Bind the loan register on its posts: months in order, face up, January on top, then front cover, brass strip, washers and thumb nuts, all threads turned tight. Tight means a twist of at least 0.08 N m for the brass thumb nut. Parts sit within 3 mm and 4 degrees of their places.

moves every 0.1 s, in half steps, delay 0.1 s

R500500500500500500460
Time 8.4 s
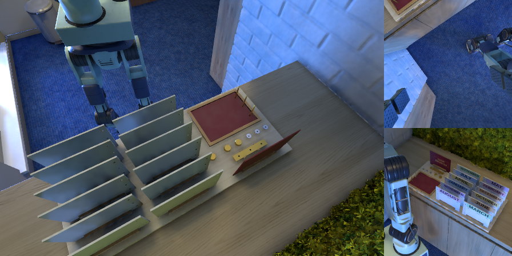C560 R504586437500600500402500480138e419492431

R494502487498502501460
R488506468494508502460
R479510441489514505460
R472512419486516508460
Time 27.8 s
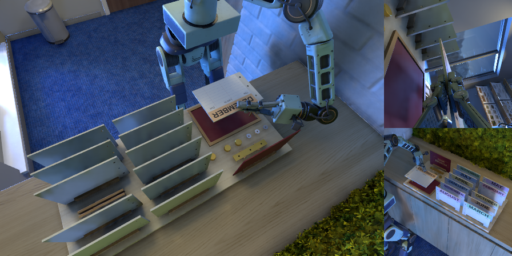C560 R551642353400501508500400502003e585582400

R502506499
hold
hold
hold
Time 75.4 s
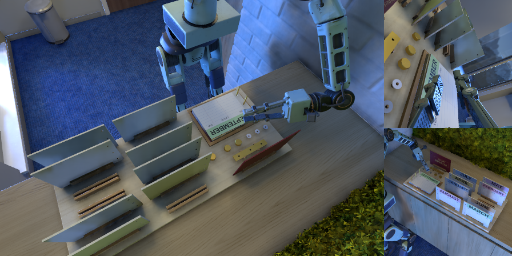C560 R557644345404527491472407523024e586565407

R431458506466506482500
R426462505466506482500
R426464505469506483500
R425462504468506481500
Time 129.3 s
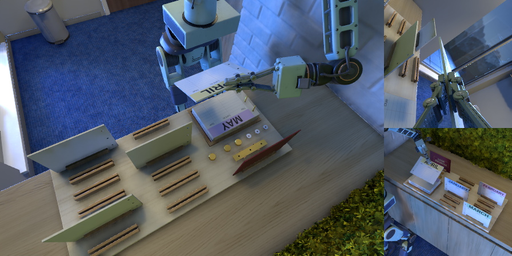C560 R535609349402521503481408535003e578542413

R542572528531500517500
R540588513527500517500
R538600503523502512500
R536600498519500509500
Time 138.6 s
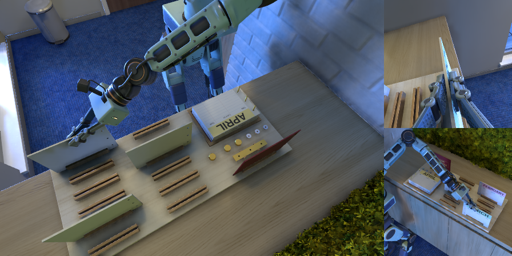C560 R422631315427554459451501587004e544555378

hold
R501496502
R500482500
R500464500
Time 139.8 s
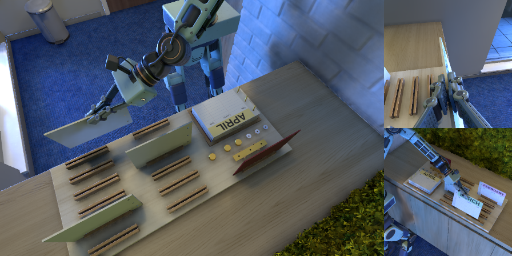C560 R443614325420552470453477585003e542525400

R607510532531502517500
R607510532531502517500
R607508530533500516500
R607508530533500516500
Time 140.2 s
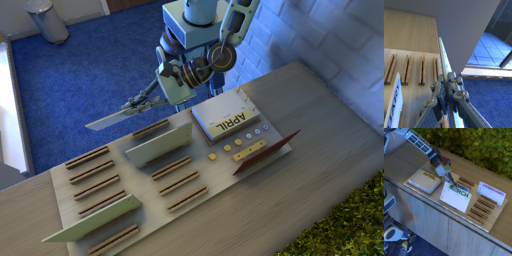C560 R463615331415548480457455578003e551525405

R607510530531502517500
R607510530532502519500
R608510530532500519500
R609510532531500517500
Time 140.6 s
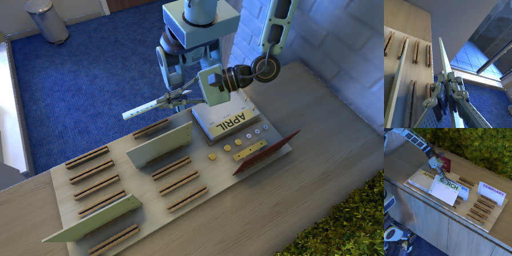C560 R489617339408539492465430563003e560530407

R607510532531502517500
R607510530532502519500
R607510530532500519500
R609510532533500516500
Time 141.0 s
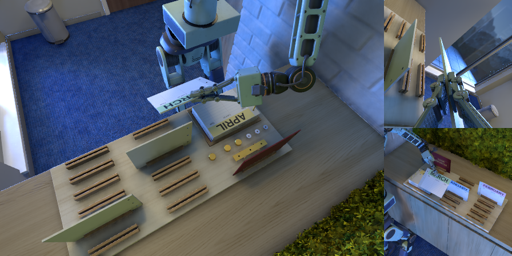C560 R513618346404527500476414545003e571539407

R609514532533502516500
R603524528532502519500e539574490
R592548522529500518500
R577572513529500516500
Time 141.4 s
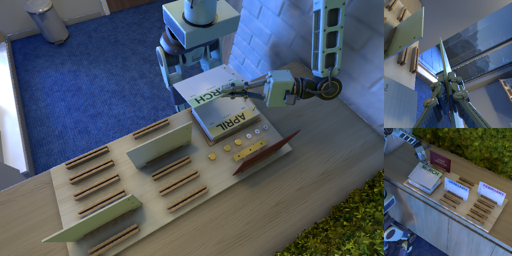C560 R533620352401516505486404526003e580552407

R558590503525500513500
R539596501520500511500
R522574499514500507500
R513548499508500503500
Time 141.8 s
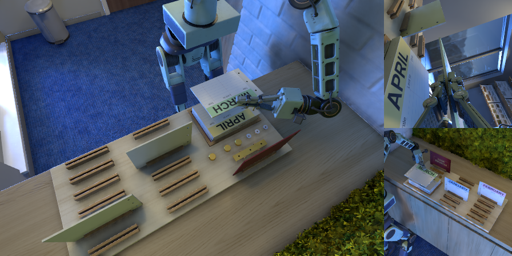C560 R550638354400503507498400506003e586576403

R506528499504500500500
R504516498503498501500
R502508499
hold
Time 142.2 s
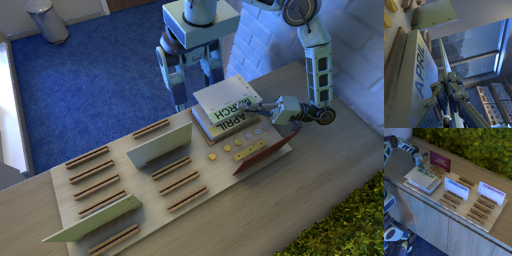C560 R552645354400501507500400501003e586584401

hold
R499504487
R497506473
R496506469501502502500
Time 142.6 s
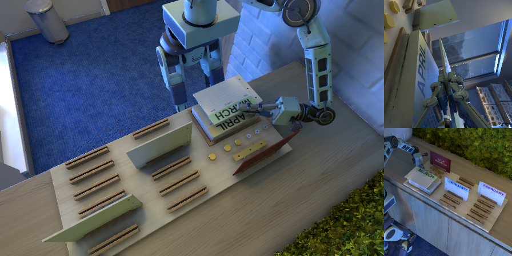C560 R552646353400501507500400501003e586585401

R497504473
R497504484
R499504492
R498508496
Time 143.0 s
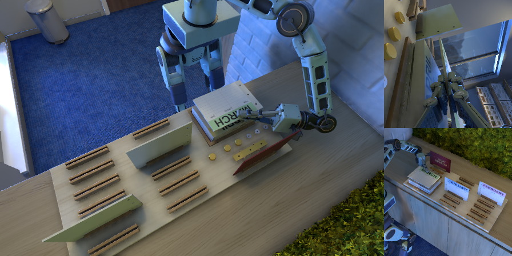C560 R551647347400500508500400501003e584591398

R499510498
R500510500
R501508502
R500506500
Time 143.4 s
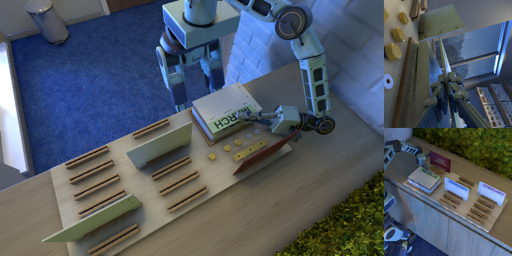C560 R551649347400500507500400501003e583593398

R500504500
hold
hold
hold
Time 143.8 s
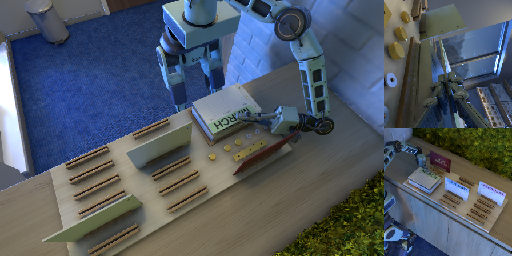C560 R551650347400500507500400501003e583594397

R500500500499500498500
R500500500496500495500
R501500502492500492500
R501500502492500492500
R500500500495500493500
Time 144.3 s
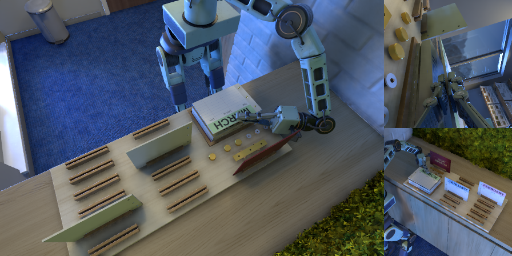C560 R551650347400504507497400505003e584591398

R500500500495500493510
R500498500496500495504
R500496500
hold
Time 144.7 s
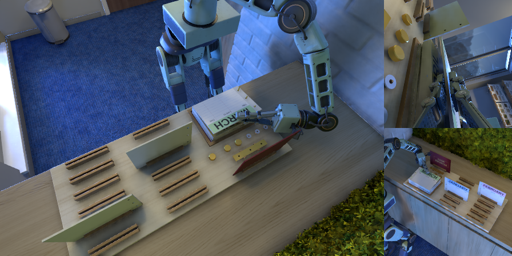C560 R551649347401508507492401509011e584588398

R502500499
R512500497499496498500
R524502494499490494500
R531502491498488490500
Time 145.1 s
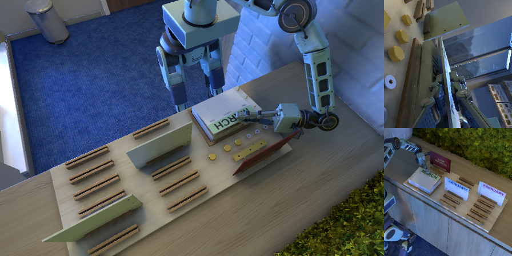C560 R552649347401509507492401509010e584587398

R533500490498488490500
R536496487498488494500
R536484487497488497500
R519452494494492496500
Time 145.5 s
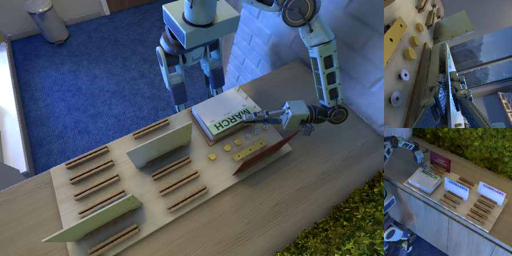C560 R558650345401515498485402509010e586585402

R498422501488498492516
R474408496479502487500
R458414483475504487500
R437434464471506484500
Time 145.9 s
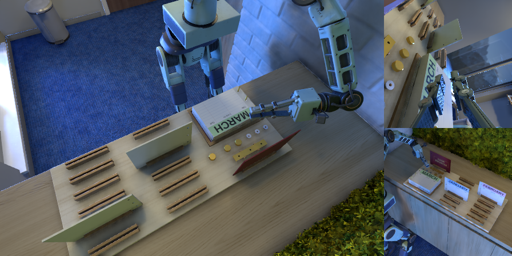C560 R560635343402521492478404518020e587568406

R421458447471506482500e457430486
R410474438469504483500e455444480
R412482437469504483500
R412484437469504483500
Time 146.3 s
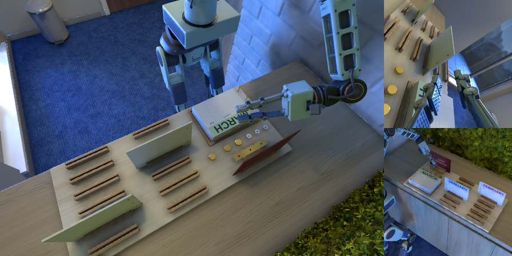C560 R543624333405531490468414539026e578552404

R414484437471504482500
R412484436471502482500
R412484436469502483500
R414482437469504483500
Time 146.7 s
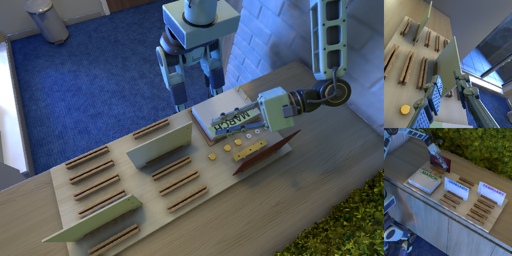C560 R527621320409539486460428556026e569545400

R414482437469504483500
R412482436469502483500
R411484434469502483500
R411484434469502483500
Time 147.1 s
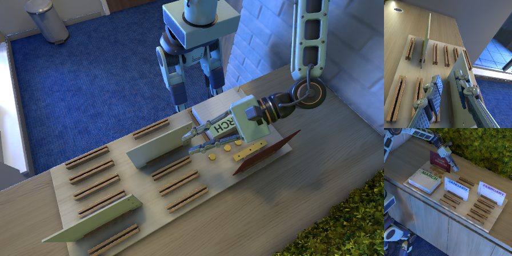C560 R507617306414547479454448572026e560541396

R411488434471502482500
R414494437473502483500
R414502437474502485500
R411514434475502487500
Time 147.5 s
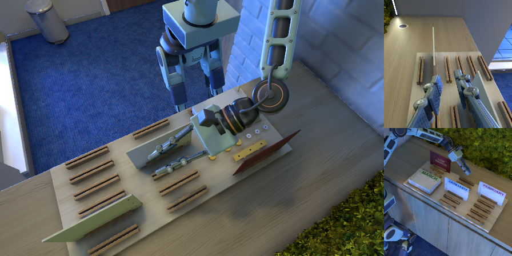C560 R486614291421553470451474583026e550540390

R411522434477502488500e443530457
R417526438481500491500e441534460
R426526445483500492500
R445520458489500494500
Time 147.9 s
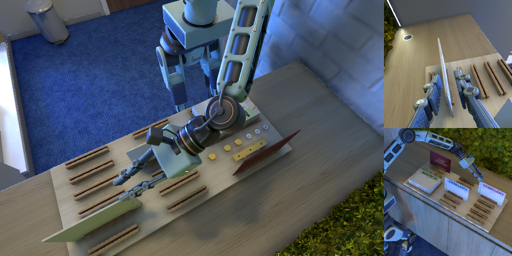C560 R468617278424554464452491587026e537546381

R467514473491498495500
R485508485495498498500
R492504492
R496502495
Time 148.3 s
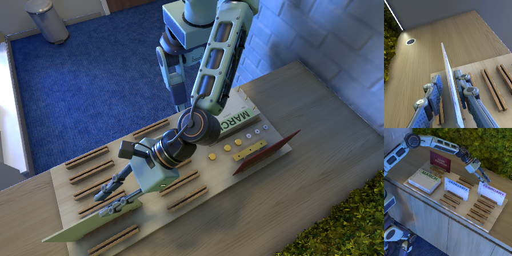C560 R457621270426554460452500588026e531551377

hold
hold
hold
R491510495
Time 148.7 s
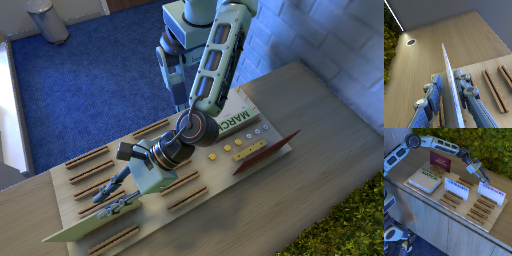C560 R457621269426554459452500588026e530552376

R480520489499500498500
R471532484
R469536483
R475534487
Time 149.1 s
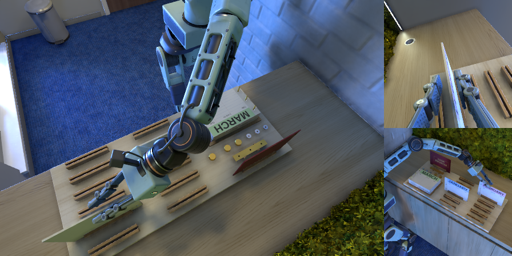C560 R452626267427555459452501588026e527555374

R481522491
R491510495
R497504499
hold
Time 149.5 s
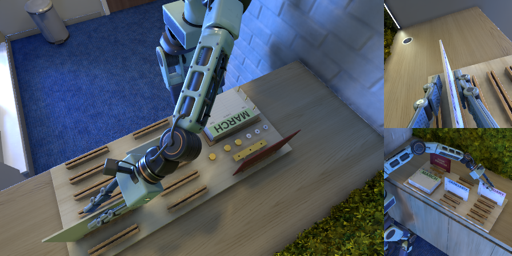C560 R449630265427554459452501588026e524561372

R501498502500500500474
hold
R500500500
hold
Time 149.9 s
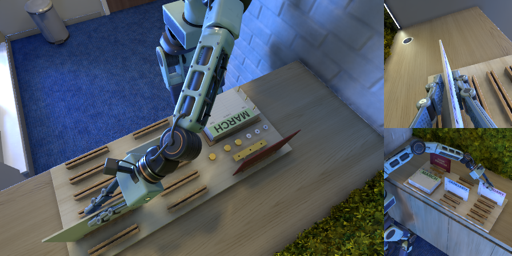C560 R449630265427554459452501588019e524561372

hold
hold
hold
hold
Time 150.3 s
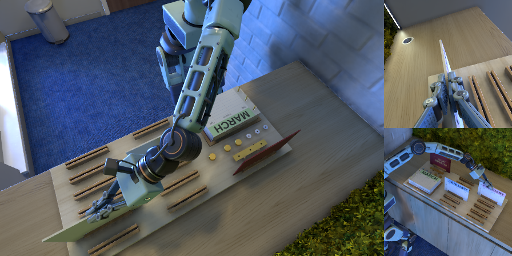C560 R449630265427554459452501588003e524561372

R500498500
R500484500
R500464500
R503448501
R508438503501500502500
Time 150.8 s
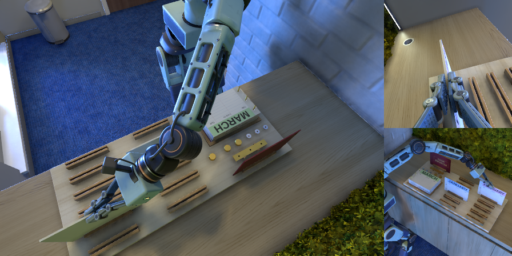C560 R449628265427554459452501588003e524559372

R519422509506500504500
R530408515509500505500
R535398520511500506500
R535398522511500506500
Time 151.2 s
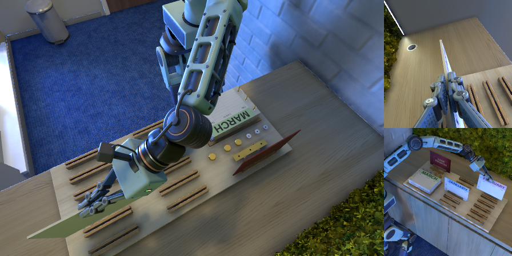C560 R453610267426554461452497587003e525550376

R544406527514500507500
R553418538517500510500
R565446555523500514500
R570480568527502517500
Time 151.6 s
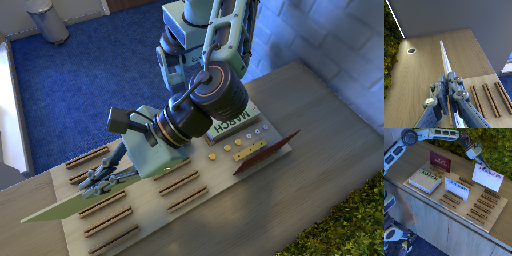C560 R461592272423554465452487586003e529540383

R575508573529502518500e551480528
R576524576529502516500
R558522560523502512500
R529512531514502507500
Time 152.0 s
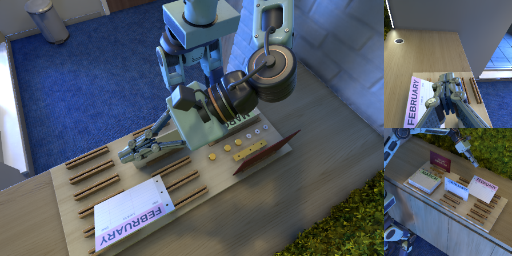C560 R478589289417550476455462581000e540534391

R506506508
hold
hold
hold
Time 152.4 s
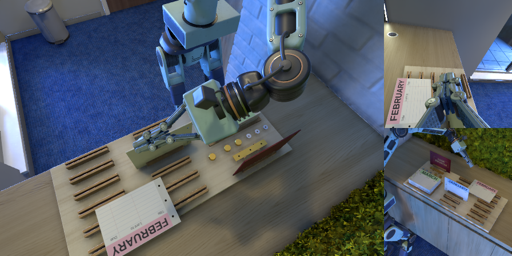C560 R482591293415549480456456579000e543534392

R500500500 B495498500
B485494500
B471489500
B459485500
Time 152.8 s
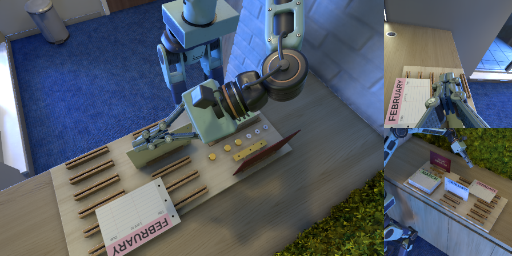C560 R480591295415549480457456579000e541534393

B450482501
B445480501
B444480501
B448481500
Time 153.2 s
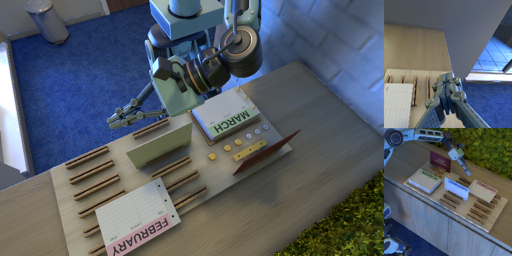C560 R464591309415549480457456579000e525534408

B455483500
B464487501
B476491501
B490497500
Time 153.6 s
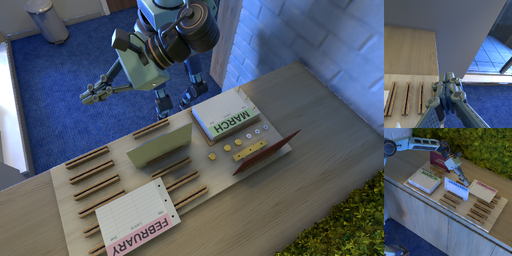C560 R447591324415549480456456579000e508534422

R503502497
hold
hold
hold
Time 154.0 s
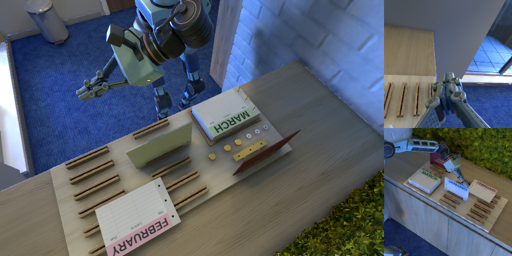C560 R446591325415549480456456579000e506534424

hold
hold
R500504496497498493540
R500508489494494485540
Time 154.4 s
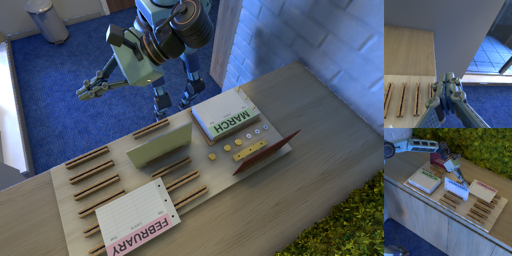C560 R446591325415549480456456579000e506534424

R498512486491490478540
R500518480489488470540
R499518478488488466540
R501518478486488467540
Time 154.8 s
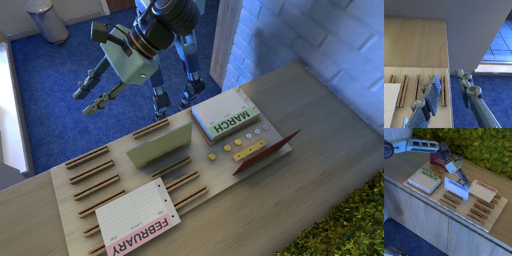C560 R445594322425560472445469578032e501529426

R502518480486486467536
R501518478487486464500
R499518478487486464500
R501518476487486464500
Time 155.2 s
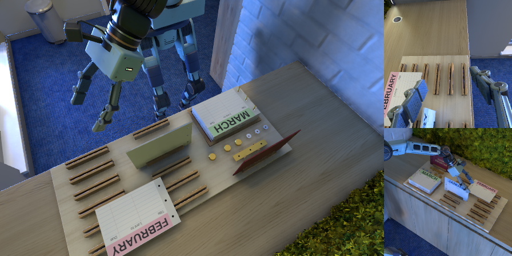C560 R445598317449574457432495573082e491523430

R503516477486486467500
R501518478486488467500
R501518478487488464500
R499518478487486464500
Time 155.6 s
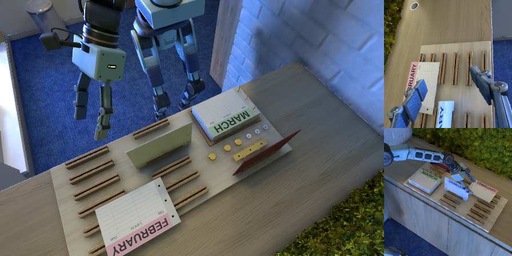C560 R446602311472579446427520566082e479520432

R499518478485486465500
R501518478485486465500
R501518478487486464500
R501516478487486464500
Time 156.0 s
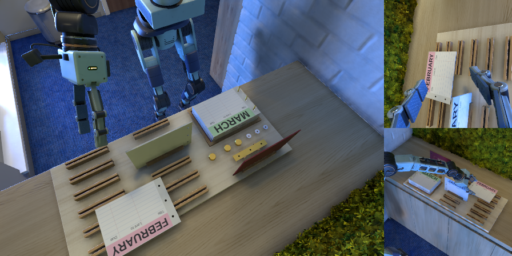C560 R446606307495578437429541557082e461521433

R501518478485484465500
R501518478485484465500
R504524479485486465500
R507528482485486465500
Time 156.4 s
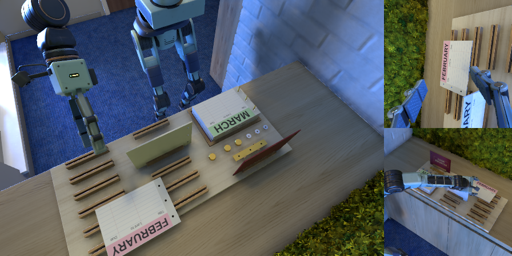C560 R446610302524568430438566543082e440530433

R511534485485486465500
R511536485484486463500
R513544486486486462500
R514548487485486465500
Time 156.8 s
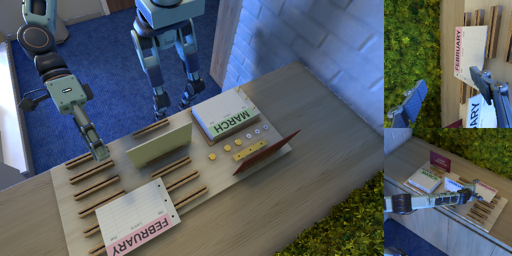C560 R449618298547551428454584530082e420549432

R518552490485486465500
R519556490485488465500
R519564490486488467500
R521568489487488471500
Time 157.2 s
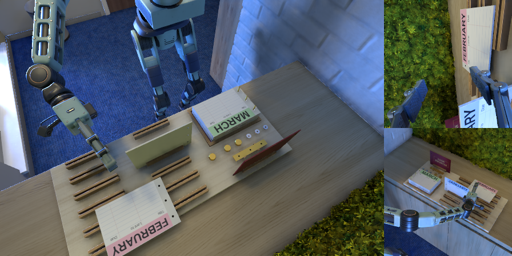C560 R452629296564530429475595518082e411576430

R518560492491492480500
R513540494495498489500
R506520498498500494500
R504512498
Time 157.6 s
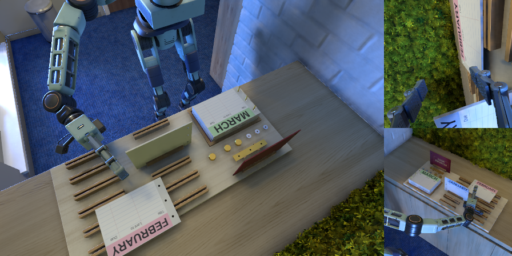C560 R455640294571518432486598512082e414596425

R502508499499500498500
hold
hold
hold
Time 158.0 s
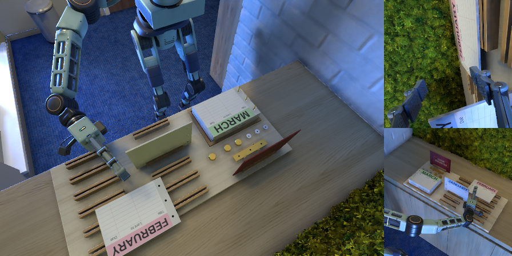C560 R456642294571516432488599511082e415599424

hold
R511514500
R524528501501498502500
R531536502503498501500
R529534501
